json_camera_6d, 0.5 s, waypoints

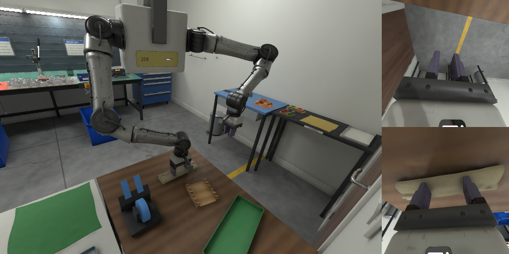R -55 217 873, -8 87 48, -80 24 -56, 70. L 199 29 884, -8 87 48, -59 -43 68, 25. Base. Camera 644, 8 -87 -48
{"right": {"position": [-0.055, 0.217, 0.873], "rotation": [0.598, 0.431, -0.675, -0.797, 0.235, -0.556], "gripper": 0.070}, "left": {"position": [0.199, 0.029, 0.884], "rotation": [-0.805, 0.229, -0.547, -0.588, -0.433, 0.684], "gripper": 0.025}, "base": [0.000, 0.000, 0.000]}

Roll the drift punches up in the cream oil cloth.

{"right": {"position": [-0.041, 0.230, 0.857], "rotation": [0.599, 0.429, -0.676, -0.797, 0.237, -0.555], "gripper": 0.070}, "left": {"position": [0.199, 0.028, 0.884], "rotation": [-0.805, 0.229, -0.547, -0.588, -0.433, 0.684], "gripper": 0.025}, "base": [0.000, 0.000, 0.000]}
